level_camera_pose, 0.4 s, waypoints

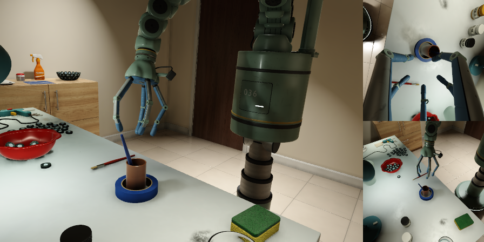R -123 211 680, -10 94 -32, -96 -17 -21, 83, tips 0 -53 191, 44 -14 192, 27 37 191, -26 36 191, -44 -14 192. Camera 360, 1 25 97, 100 -5 0
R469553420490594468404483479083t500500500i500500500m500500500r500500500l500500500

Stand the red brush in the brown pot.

R462560431481586453403491524056t500521500i488504500m493490500r507490500l512504500
